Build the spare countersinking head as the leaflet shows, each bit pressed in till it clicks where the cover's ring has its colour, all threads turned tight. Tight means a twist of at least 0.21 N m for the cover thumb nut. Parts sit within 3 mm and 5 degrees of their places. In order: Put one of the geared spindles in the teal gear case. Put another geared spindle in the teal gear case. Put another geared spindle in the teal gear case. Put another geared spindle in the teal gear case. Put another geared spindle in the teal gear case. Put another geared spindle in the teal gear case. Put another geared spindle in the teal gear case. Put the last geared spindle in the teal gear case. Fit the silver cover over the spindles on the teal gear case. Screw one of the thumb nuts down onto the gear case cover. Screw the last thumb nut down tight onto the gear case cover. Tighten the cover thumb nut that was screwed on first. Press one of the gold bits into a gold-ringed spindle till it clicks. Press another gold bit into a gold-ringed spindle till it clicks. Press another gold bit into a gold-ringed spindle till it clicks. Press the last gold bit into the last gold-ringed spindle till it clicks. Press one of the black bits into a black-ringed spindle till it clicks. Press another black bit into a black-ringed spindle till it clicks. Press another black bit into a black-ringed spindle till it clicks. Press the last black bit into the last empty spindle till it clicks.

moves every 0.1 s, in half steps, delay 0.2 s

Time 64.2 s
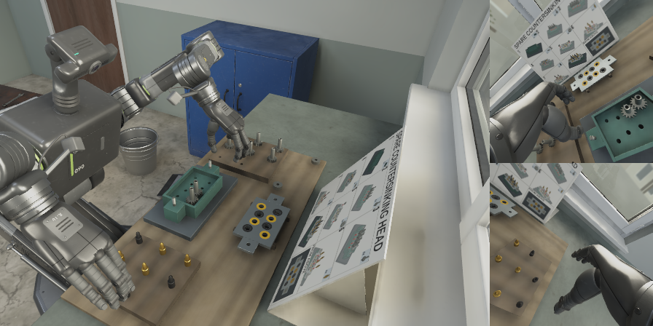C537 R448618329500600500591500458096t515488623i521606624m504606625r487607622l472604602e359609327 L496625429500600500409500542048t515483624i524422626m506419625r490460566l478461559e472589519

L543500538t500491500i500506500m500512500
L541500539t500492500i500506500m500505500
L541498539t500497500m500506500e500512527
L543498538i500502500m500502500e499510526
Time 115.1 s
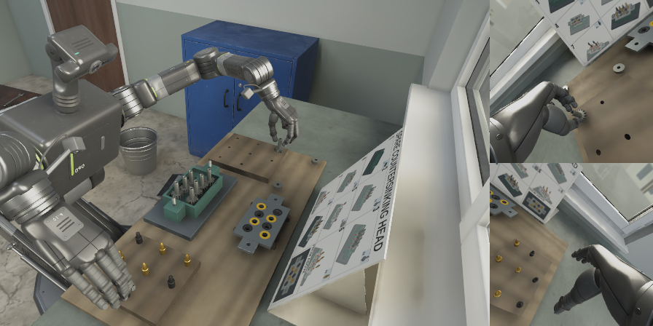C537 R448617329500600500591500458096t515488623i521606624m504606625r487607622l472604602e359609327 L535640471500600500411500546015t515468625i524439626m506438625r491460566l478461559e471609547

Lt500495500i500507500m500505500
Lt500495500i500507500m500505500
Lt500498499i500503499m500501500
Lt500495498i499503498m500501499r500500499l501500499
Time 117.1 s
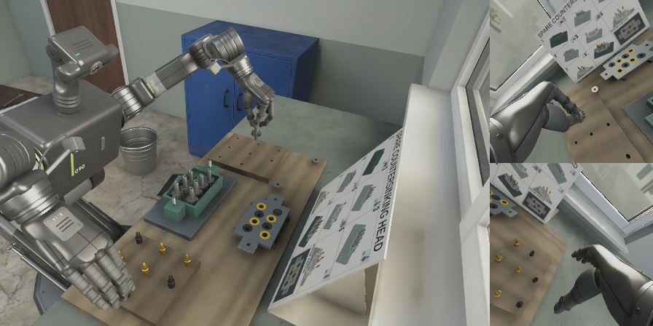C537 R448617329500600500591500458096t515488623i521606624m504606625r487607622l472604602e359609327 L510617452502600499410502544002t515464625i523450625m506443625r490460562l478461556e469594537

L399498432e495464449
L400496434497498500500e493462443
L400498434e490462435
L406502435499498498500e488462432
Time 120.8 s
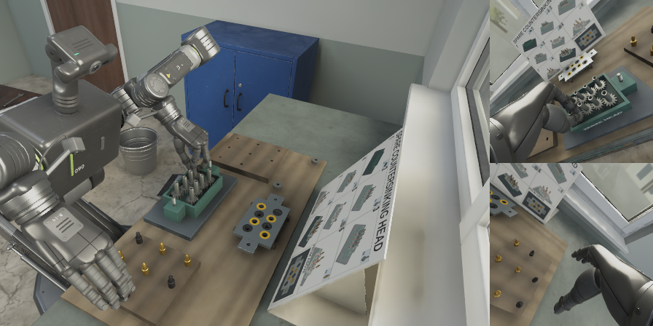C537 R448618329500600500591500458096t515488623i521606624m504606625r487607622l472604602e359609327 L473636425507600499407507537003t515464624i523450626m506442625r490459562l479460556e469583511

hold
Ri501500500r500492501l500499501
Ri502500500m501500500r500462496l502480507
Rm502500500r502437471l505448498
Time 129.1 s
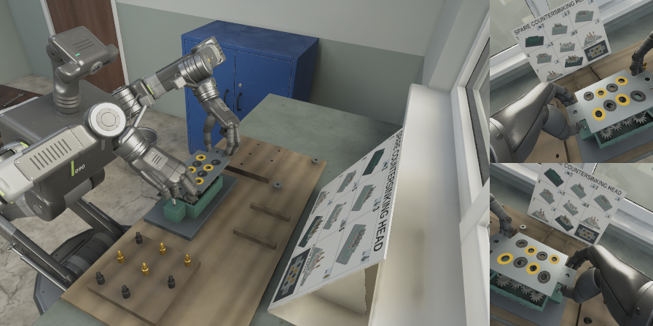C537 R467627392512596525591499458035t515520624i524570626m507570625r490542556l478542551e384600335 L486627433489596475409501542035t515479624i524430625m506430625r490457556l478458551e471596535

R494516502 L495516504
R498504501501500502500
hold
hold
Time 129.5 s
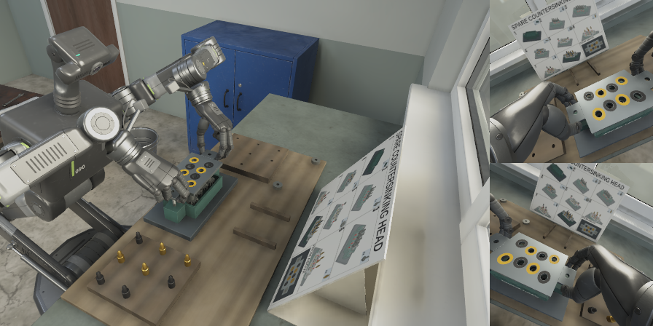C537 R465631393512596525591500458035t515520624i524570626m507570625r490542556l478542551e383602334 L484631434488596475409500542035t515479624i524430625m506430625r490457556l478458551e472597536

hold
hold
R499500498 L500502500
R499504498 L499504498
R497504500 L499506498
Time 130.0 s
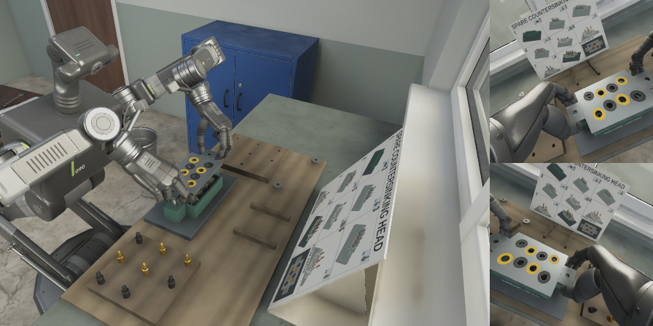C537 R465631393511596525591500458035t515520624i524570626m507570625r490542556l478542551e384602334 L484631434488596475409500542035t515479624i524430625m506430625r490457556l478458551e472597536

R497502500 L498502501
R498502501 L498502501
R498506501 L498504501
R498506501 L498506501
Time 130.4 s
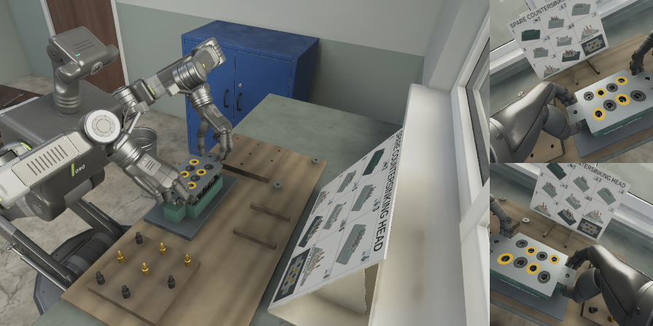C537 R465632393511596525591500458035t515520624i524570626m507570625r490542556l478542551e383603334 L484632434488596475409500542035t515479624i524430625m506430625r490457556l478458551e472598535

R497508500 L498508501
R497508500 L498508501
R496512501 L497512502
R498512501 L497514502
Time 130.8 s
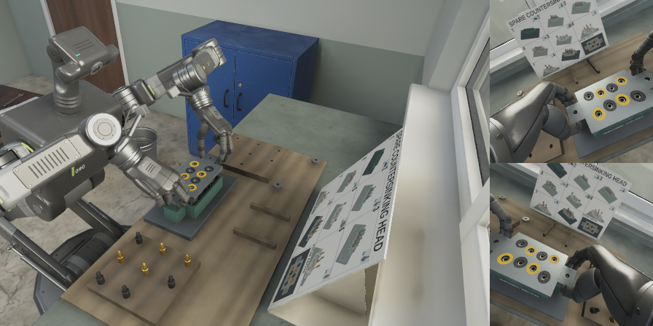C537 R465634393511596525591500458035t516520624i524570626m507570625r490542556l478542551e384604333 L484634434488596475409500542035t515479624i524430625m506430625r490457556l478458551e473599536

R498516501 L498516501
R498516501 L500516500
R497516500 L498514501
R497512500 L497512502
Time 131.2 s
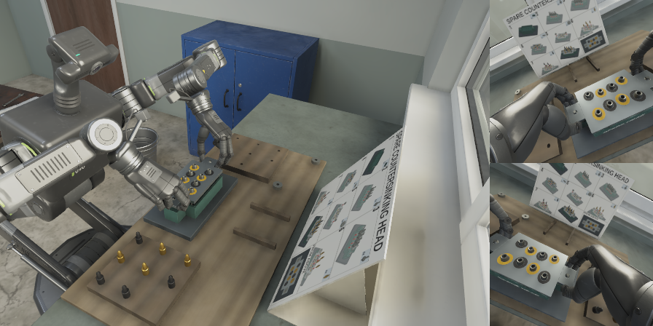C537 R465638393511596525591500458035t516520624i524570626m507570625r490542556l478542551e384605333 L484638434488596475409500542035t515479624i524430625m506430625r490457556l478458551e473600536

R498510501 L497510502
hold
L498502501
hold
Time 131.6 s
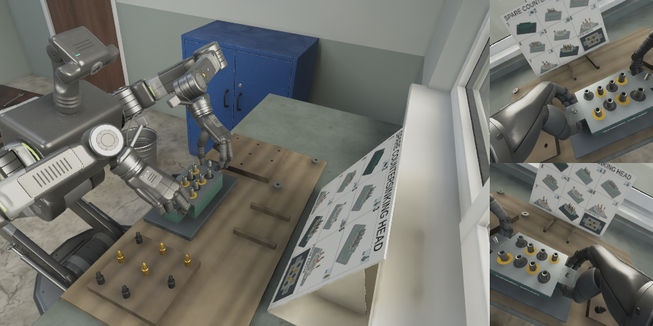C537 R465640393512596525591500458035t516520624i524570626m507570625r490542556l478542551e384606333 L484640434488596475409500542035t515479624i524429625m506429625r490457556l478458551e474601536

hold
Rt501511498i499494499m499495499 Lt501489498i499506499m500505499
Rt500499500i500499500m500499500 L498496501t500499500i500500501m500501500
Ri500501500m500501500 Lt500501500i500499500m500499500
R498492501t500499500i500502500m500502500 L498492501t500501500i500499500m500498500e496490501
R497472502t500499500i500502500m500502500 L498472501t500502499i500498499
R496448498t500498500i500503500m500503500 L501448502t500502500i500497500m500497500
R492432479497500500500t500496500i500505500m500505500r500499503l500499501 L521436509502502499500t500504500i500495500m500495500r500501504l500500502
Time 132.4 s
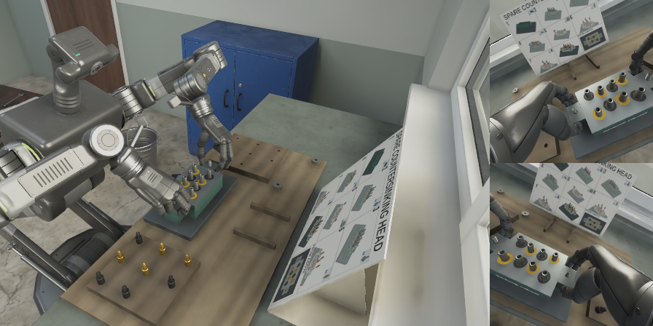C537 R465639393511596525591500458040t515518624i524572626m507572625r490542556l478542551e384605333 L484639434488596475409500542040t515482624i524427626m507427626r490457556l478458551e473599536

R486428453494500502500t500498500l501498505e474478502 L547438518505504496500t500502500i500496500l500501503
R479444424491500504500i499503500r501497505l500499504e457490492 L579458527506506495500r500502507l501502506
R474466406489500505500r500499506l500499503 L595482532508506494500
R471480392487500507500l500500502 L609498537509506496500r500499503l500500503
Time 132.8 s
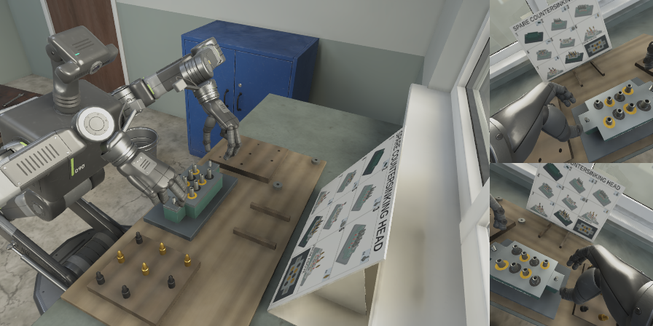C537 R462626382510597521591500458047t515516624i524577626m507577626r490540561l478540555e379602333 L495627438489597478411500545047t515484624i524423626m507422626r490459562l479460555e472598537

R472480390486500505500r500501503 L609500537510506493500m500500499r500500502l500500502
R470480391486500505500r500500502l501500502 L609500537510506493500r500500502l500500502e508512494
R470480393486500505500r500500502 L606498537510506493500r500501502e509508486
R469480392487500507500l500500502 L607498539510506493500e512508479
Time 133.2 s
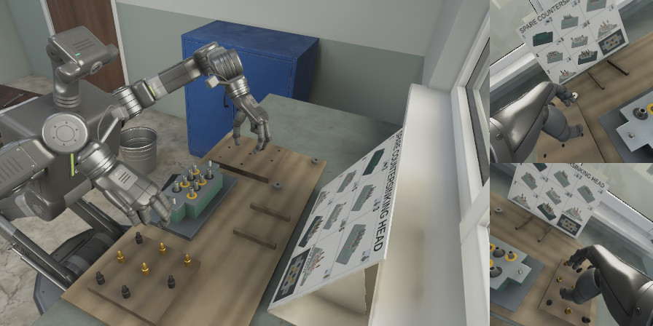C537 R458623363506599514591500459047t515516624i524577626m507577626r490540565l478540557e369606329 L514628445491598485412500548047t515484624i524423626m507422625r490459564l479460558e473602537

R470482393487500507500 L606500537508506494500r500501501e514512475
R472482397487500507500 L606500537507506493500l500501501e517512468
R474482406486500505500 L606498537509506491500e517506458
R479486424488502504500l501499501 L607500539510506493500
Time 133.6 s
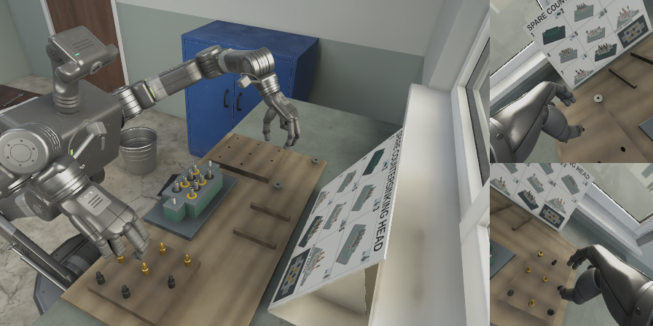C537 R452619341502600506591500459047t515516624i524578626m507577626r490540566l478540559e362608327 L536628452494599491415500552047t515484624i524423626m507422625r490460566l479461559e476604533

R484488447492502503500 L603504536510506493500
R490494473 L596524534510506493500
R496496491 L583544529509506491500
L557568521
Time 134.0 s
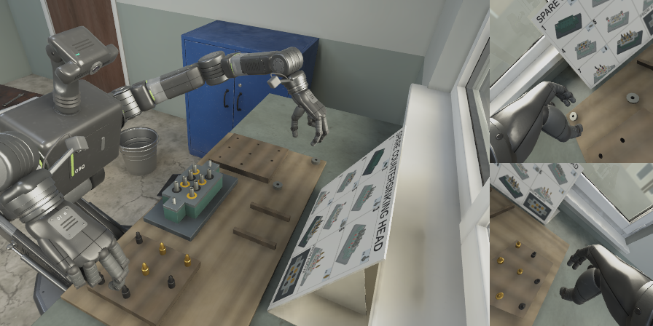C537 R449618329500600501591500458047t515516624i524578626m507577626r490540566l479539560e360609327 L556630460498600498417499556047t515484624i524423626m507422625r490460566l478461560e480606522

L532578514
L512570506
L502552503e505524511
L498528501e502506503
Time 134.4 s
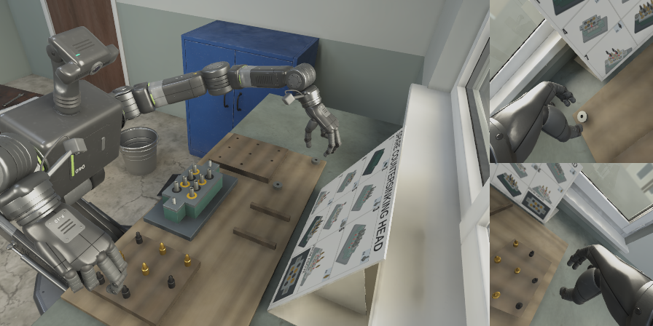C537 R449618329500600500591500458047t515516624i524578626m507577626r490540566l479539560e360609327 L565644463500600500418500557047t515484624i524423626m507422625r490460566l478461560e482613520

L496510501500500500500e502504499
Le502502496
hold
hold
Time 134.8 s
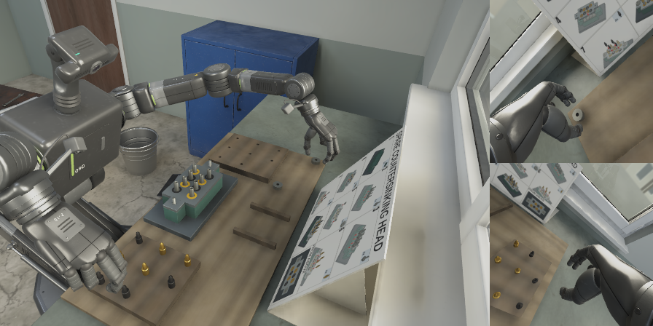C537 R449618329500600500591500458047t515516624i524578626m507577626r490540566l479539560e360609327 L565648463500600500418500557047t515484624i524423626m507422625r490460566l478461560e482614521

hold
hold
L498504501t500498501i500503500m500502501
L500512503t500495501i500505500m500504501
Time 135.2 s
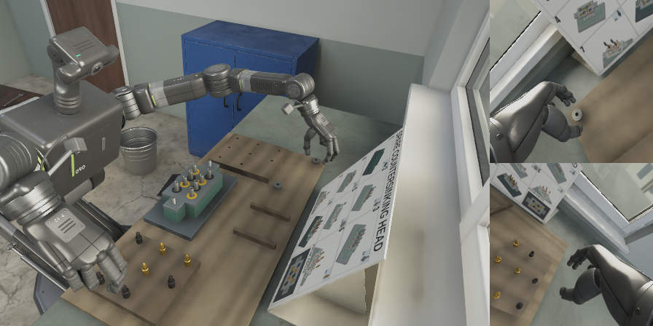C537 R449618329500600500591500458047t515516624i524578626m507577626r490540566l479539560e360610327 L565648463500600500418500557047t515484624i524423626m507422625r490460566l478461560e482614521

L500520503t500495500i500505500m500505500
L500518503t500495500i500506500m500506500
L498510501t500495500i500506500m500506500
Li500506500m500505500
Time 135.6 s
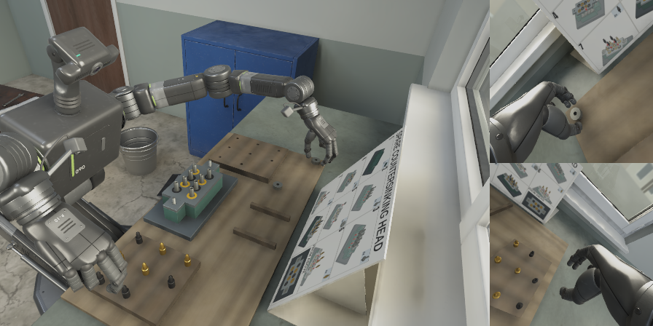C537 R449618329500600500591500458047t515516624i524578626m507577626r490540566l479539560e360610327 L565651463500600500418500557037t515479625i524428626m507427625r490460566l478461560e483616522

L496498501t500495500i500506500m500506500
Lt500495500i500506500m500506500
Lt499494500i500506500m500506500
L498498501t499497500i500501500m500506500
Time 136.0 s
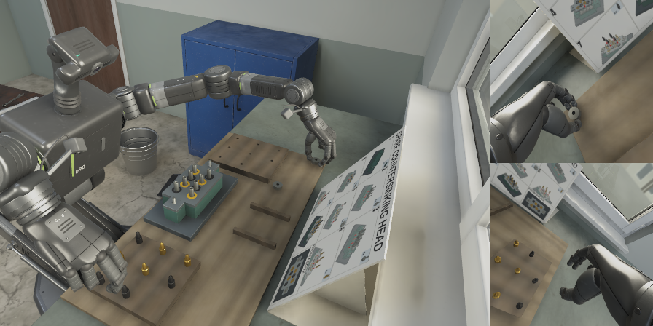C537 R449618329500600500591500458047t515516624i524578626m507577626r490540566l479539560e360610327 L565652463500600500418500557024t516474625i524435626m507435626r490460566l478461560e483616522

Lt500496499i499503499m500502499
Lt501491497i499504498m499503498r500499498l501499498
Lt501492498r500500497
L498494501t501493498i499503499m500502499r500500497l501500497
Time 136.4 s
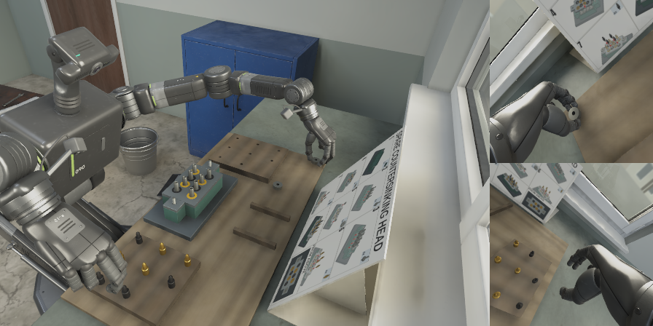C537 R449618329500600500591500458047t515516624i524578626m507577626r490540566l479539560e360610327 L565652463500600500418500557021t515473625i524437625m506437626r490460565l479461559e483616522

L498476501t501494499r500500497l500500497
L497452500500498500500r500500497
L494424499500492500500m500503499l500499498
L488406497500484500500e490452473
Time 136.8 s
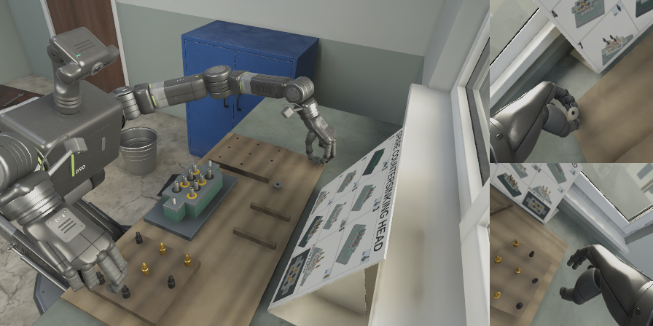C537 R449618329500600500591500458047t515516624i524578626m507577626r490540566l479539560e360610327 L565648463500600500418500557022t515473625i524436625m506436626r490460562l479461556e482615521

L467404482500478500500i500504499r500499499l500499499e486442481
L445416466500474500500
L425446451502476499500r500499499l500500499
L412472443500476500500t500492498r499499498l500500499
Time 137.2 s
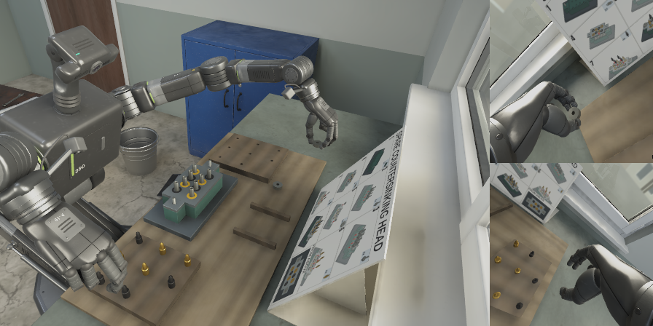C537 R449617329500600500591500458047t515516624i524578626m507577626r490540566l479539560e360609327 L559631459500600500411500545021t515473625i524437625m506436625r490459560l479459554e480604519

L405492440500478500500i499504499m500504499
L404496439500478500500l500499499e489470491
L403496437500480500500r500499499e489470481
L403496437498480501500t501492498r500499499l501500499e489468471
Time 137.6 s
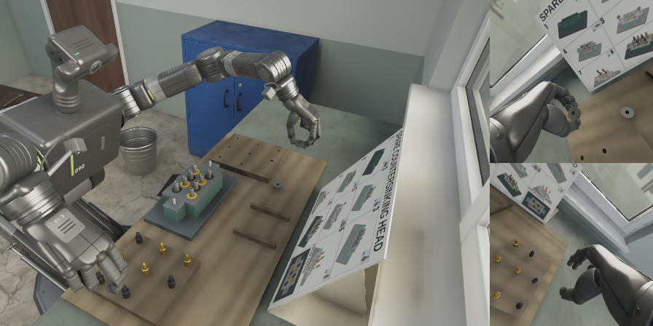C537 R449618329500600500591500458047t515516624i524578626m507577626r490540566l479539560e360609327 L542628447501600500405500531021t515472624i524437625m507436626r490458559l478459553e477599520

L403498437498480501500e487466462
L405498438501480502500
L405498438501480502500
L405498438500480500500
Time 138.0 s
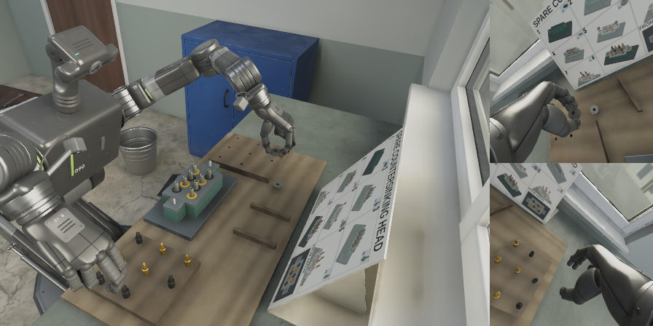C537 R449618329500600500591500458047t515516624i524578626m507577626r490540566l479539560e360609327 L523628434501600500402501518021t515472624i524437625m507436626r490458558l479459552e474592514

L404496439498480501500
L404496439498480501500e477472428
L404498439501480502500e471472422
L404498439501478502500e466474416
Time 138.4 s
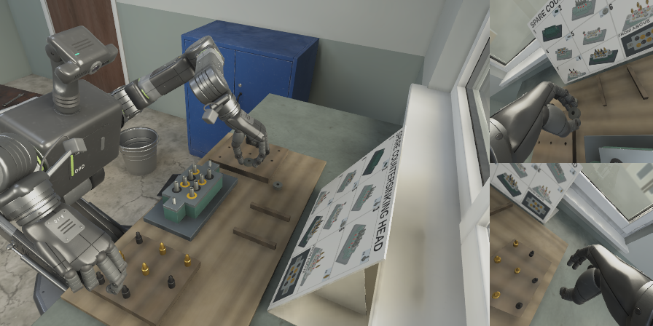C537 R449618329500600500591500458047t515516624i524578626m507577626r490540566l479539560e360609327 L505628421500600500400500504021t515472624i524437625m507436626r490458558l479459552e471587502

L404498439500478500500e465480414
L404496439500480500500e461484415
L405496440500480500500e455488414
L407498439498480501500
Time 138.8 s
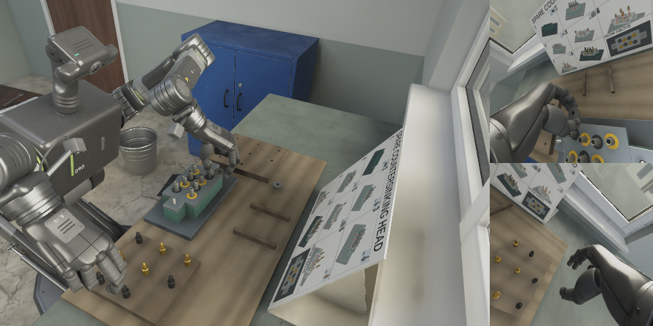C537 R449618329500600500591500458047t515516624i524578626m507577626r490540566l479539560e360609327 L486628409501600500401501490021t515472624i524437625m507436626r490458558l479459552e464582486

L412498443498482501500e461510415
L422500450500484500500e466518423
L445512468500488500500
L471520484
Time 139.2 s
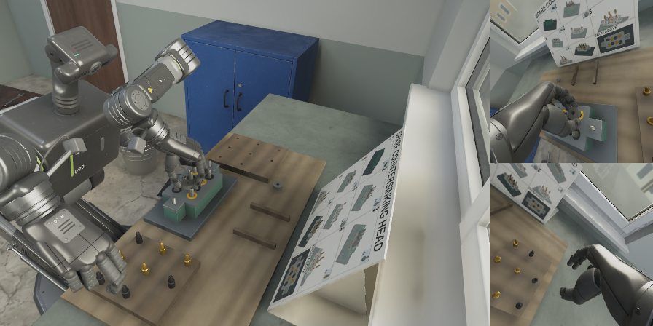C537 R449618329500600500591500458047t515516624i524578626m507577626r490540566l479539560e360609327 L469628397500600500403500477021t515472624i524437625m507436626r490458558l479459552e456582470

L488516497
hold
hold
hold
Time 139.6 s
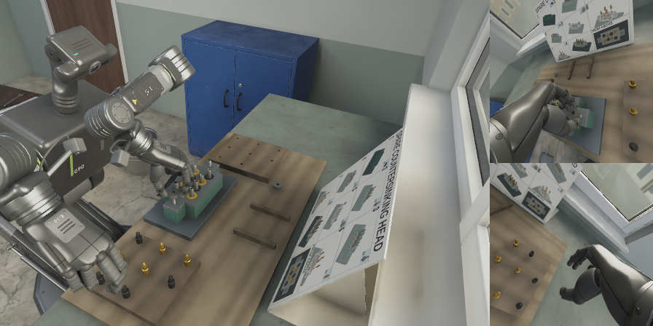C537 R449618329500600500591500458047t515516624i524578626m507577626r490540566l479539560e360609327 L465631394500600500403500474021t515472624i524437625m507436626r490458558l479459552e455584466

L500498503
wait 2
L501500504
hold
L501498504
Lm499505497
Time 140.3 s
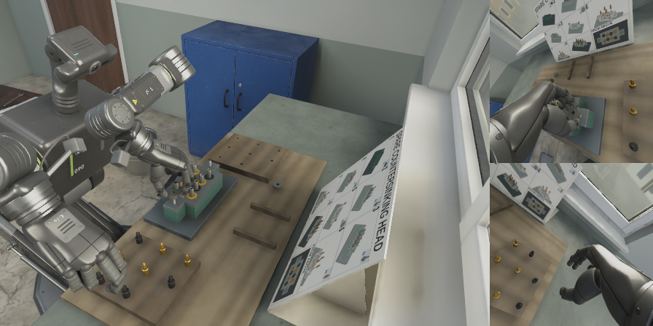C537 R449618329500600500591500458047t515516624i524578626m507577626r490540566l479539560e360609327 L466631394500600500403500474021t515472624i524437625m507436626r490458558l479459552e455584466

hold
hold
L497498502
L495498504t501495499i500503500m500502500
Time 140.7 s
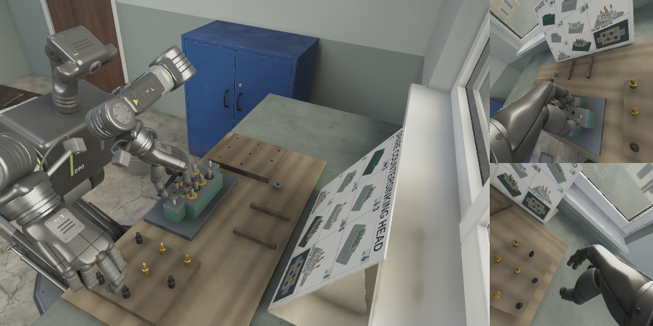C537 R449618329500600500591500458047t515516624i524578626m507577626r490540566l479539560e360609327 L466631394500600500403500475021t515473624i524437625m506437625r490458558l479459552e455584466

Lr500500501l500500501
L497500502
L500502503t500494499i499503499m500503499r500501501
L500506503
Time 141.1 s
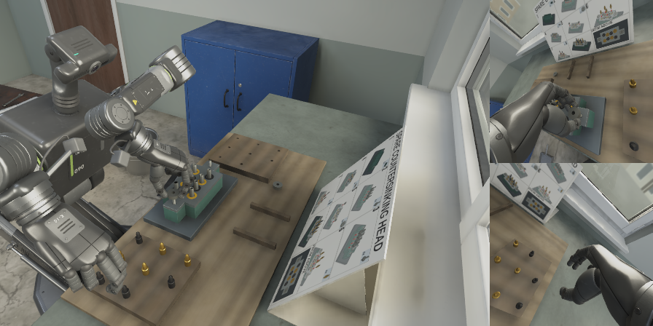C537 R449618329500600500591500458047t515516624i524578626m507577626r490540566l479539560e360609327 L465631394500600500403500475021t516473624i524437626m506436625r490458558l479459553e455584466

L500510503
L500512503
L500510503
L500508503
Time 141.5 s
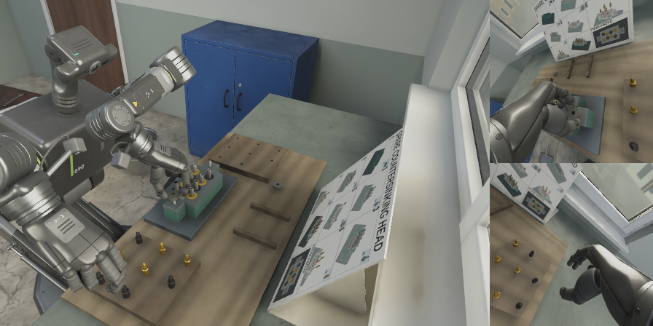C537 R449618329500600500591500458047t515516624i524578626m507577626r490540566l479539560e360609327 L465633394500600500403500475021t515473625i524437626m506436625r490459559l478459553e456585466

Li500504499
L497502502500506500500
L498500501500538500500
L500498503500574500500i499503499e537500555
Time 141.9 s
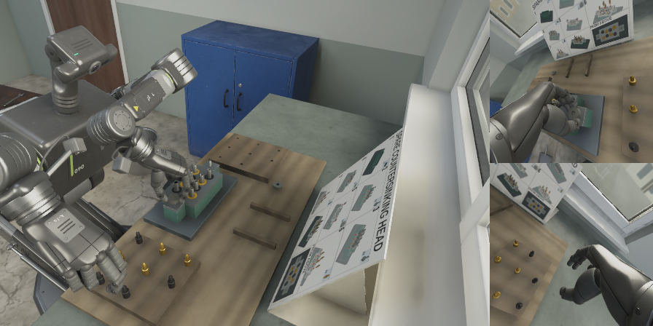C537 R449618329500600500591500458047t515516624i524578626m507577626r490540566l479539560e360609327 L465635394500600500403500475021t515473625i524437626m506436625r490459559l478459553e457586466

L500498503498598501500
L498498504498596501500
L498498504500564500500t499493498m500504498
Lt499492498i499504499r500499499
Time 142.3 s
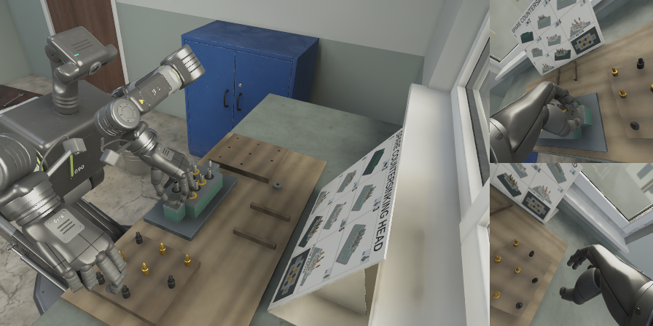C537 R449618329500600500591500458047t515516624i524578626m507577626r490540566l479539560e360609327 L465635394500600500403500523021t516473625i524437626m506437625r490459559l478459553e465587478

L498498501500506500500l500500499
hold
Lr500500499
Lt499497499i500502499m500502499
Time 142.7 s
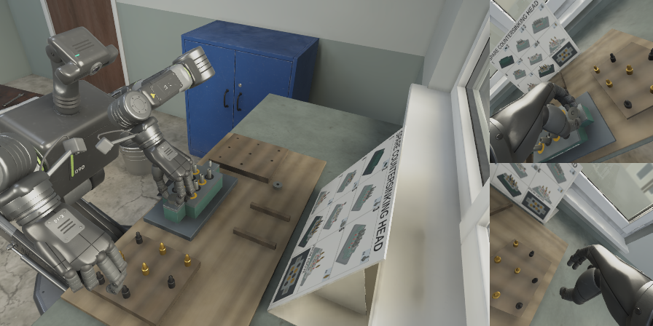C537 R449618329500600500591500458047t515516624i524578626m507577626r490540566l479539560e360609327 L465635394500600500409500542021t516472624i524437626m506437625r490458558l478459553e467589481

L502498503t501500500i500499500m500500501r500500501l500500501
L506498501t500501500m500499500r500500501
L512498499t500501500i500498500m500498500
L516500495t500501500i500497500m500497500
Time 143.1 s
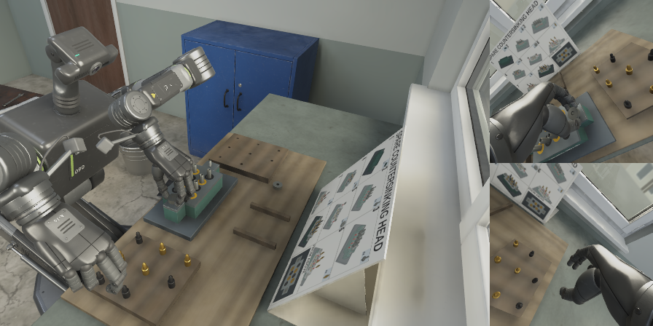C537 R449618329500600500591500458047t515516624i524578626m507577626r490540566l479539560e360609327 L465635394500600500409500542022t516474625i524436626m506436626r490458558l478459553e468589481

L521500495t500501500i500496500m500496500e500502497
L524502500t499504499i500490500m500492500r500500502l500500502
L526500508t498502499i500491500m500491500r500501504
L527502513r500501504l501502503
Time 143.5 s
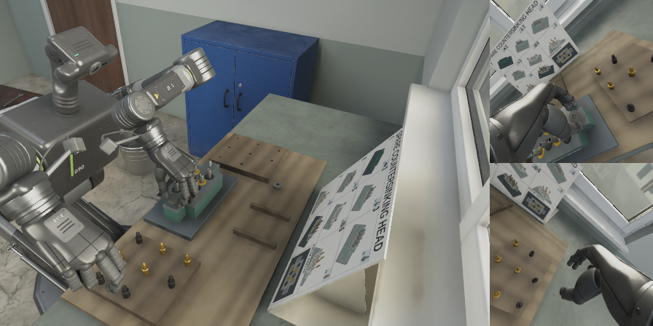C537 R449618329500600500591500458047t515516624i524578626m507577626r490540566l479539560e360609327 L468635393500600500410500543040t517486625i524431626m506431625r490458559l478459554e468589481

L527500510t497494499r500502503l501502503
L526500501t498490499r500501503l501501503
L523498491t499489499r500500502
L514498482t502488499r500500502l500500502
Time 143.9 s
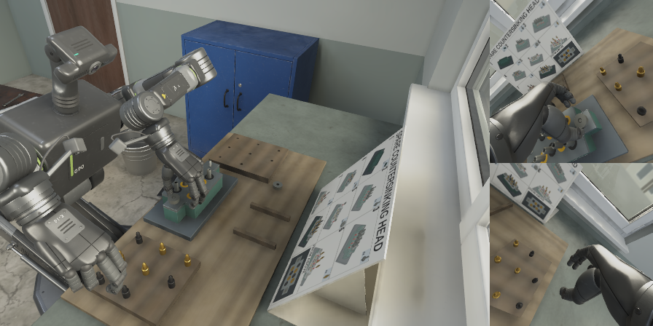C537 R449618329500600500591500458047t515516624i524578626m507577626r490540566l479539560e360609327 L473636395500600500409500542051t513490624i524425626m506425625r490460563l478461557e469590483

L505496476t504490499
L495496476t506492500
L485498479t507496501
L477498485t508501501
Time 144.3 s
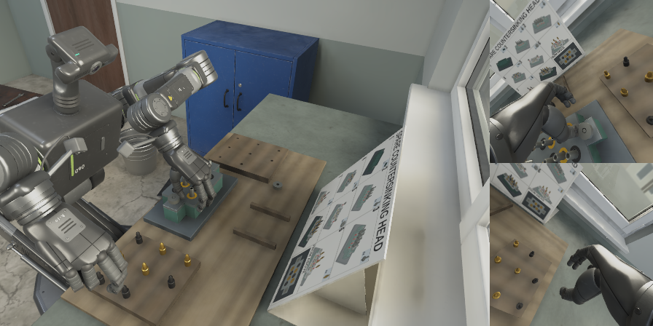C537 R449618329500600500591500458047t515516624i524578626m507577626r490540566l479539560e360609327 L476636391500600500409500542037t510477623i524425626m506424625r490460566l478461559e469591480

L471500494t507505501
L471500504t506509502
L472500516t503512502
L480500524t500514502e499490513
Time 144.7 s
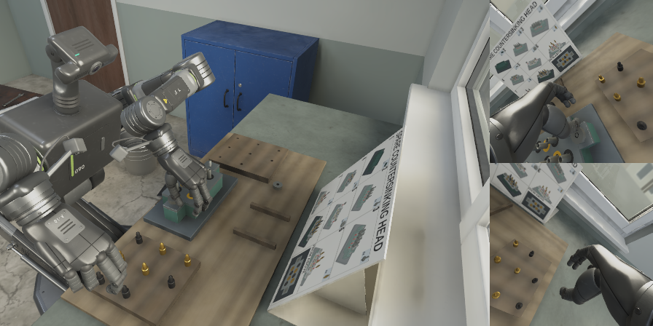C537 R449618329500600500591500458047t515516624i524578626m507577626r490540566l479539560e360609327 L473636388500600500409500542032t518471622i524425626m506424625r490460566l478461560e467591477

L490500530t495515502
L501498532t493513501
L511500529t491509500
L521498522t490503500
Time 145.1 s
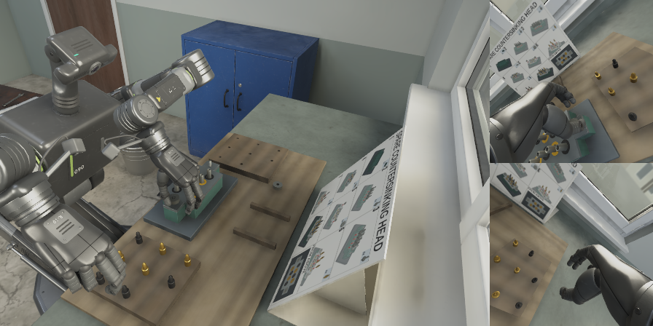C537 R449618329500600500591500458047t515516624i524578626m507577626r490540566l479539560e360609327 L469636391500600500409500542045t524484625i524425626m506424625r490460566l478461560e468589480

L525500511t490497500
L523498498t494494500
L519498489t497492499
L513498483t500493499
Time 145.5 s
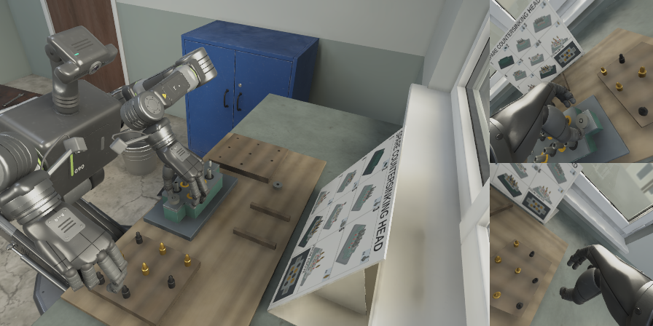C537 R449618329500600500591500458047t515516624i524578626m507577626r490540566l479539560e360609327 L473636395500600500409500542052t512491625i524425626m506424625r490460566l478461560e469590483

L505496479t504492500
L496496478t506492500
L485498479t509493500
L477498485t511497501
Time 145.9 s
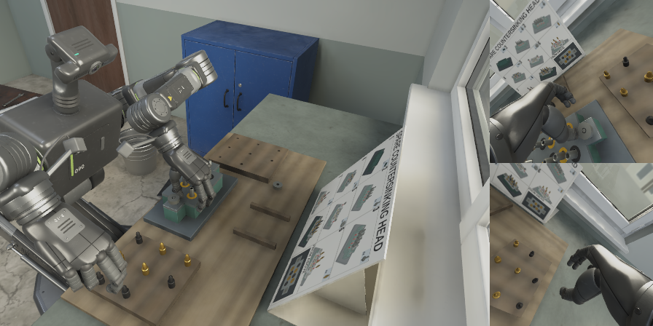C537 R449618329500600500591500458047t515516624i524578626m507577626r490540566l479539560e360609327 L476636391500600500409500542045t506484624i524425626m506424625r490460566l478461560e469591480

L470498492t511502501
L468500503t510507502
L471500514t507511502
L478500524t503514502
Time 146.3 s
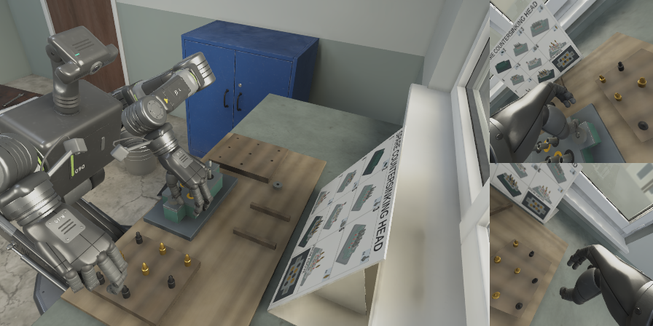C537 R449618329500600500591500458047t515516624i524578626m507577626r490540566l479539560e360609327 L473635388500600500409500542032t516471623i524425626m506424625r490460566l478461560e467591477

L490500530t497516502e503492518
L501500532t494514501
L511500529t493510500
L520498520t492503500
